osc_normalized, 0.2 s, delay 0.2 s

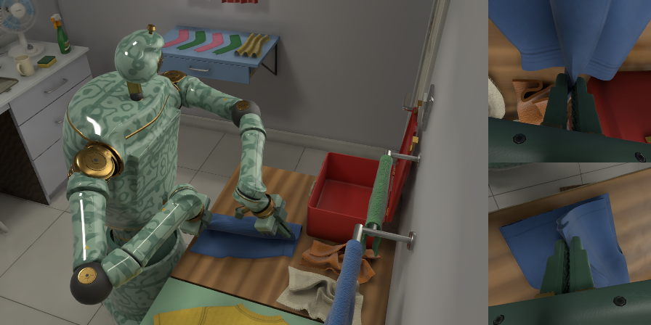R 362 -132 85, -6 48 -87, 1 88 48, 3. L 600 -65 57, 44 24 -86, 3 96 28, 7. Base. Camera 824 -947 1026, -29 74 -61, 94 34 -4

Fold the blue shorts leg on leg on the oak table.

[-0.001, -0.041, -0.089, 0.038, 0.000, 0.001, 1.00, 0.003, -0.022, -0.051, 0.022, -0.013, -0.007, 0.91, 0.000, 0.000, 0.000]
